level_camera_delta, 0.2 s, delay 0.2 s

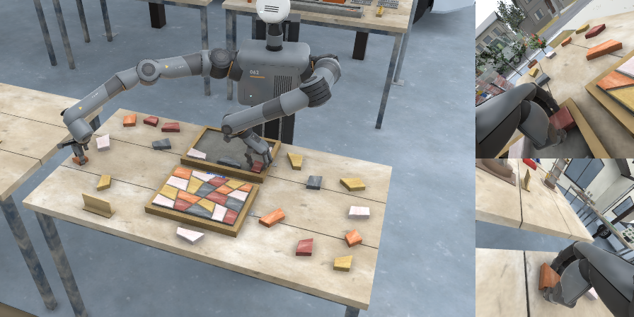R -655 1198 1496, 0 100 0, -49 0 87, 31, tips 17 21 124, 26 69 125, 6 67 125, -13 40 60. L 78 1173 1416, 1 100 -1, -94 1 34, 35, tips 17 -20 124, 26 -71 124, 6 -71 124, -14 -43 56. Base. Camera 1190, 0 63 78, 100 0 0

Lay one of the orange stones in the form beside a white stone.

R546466505499500500485t502516497i499491498m500493498r500501498 L500496500500500500504t499502500i500498500m500498500r500500500 B500500500
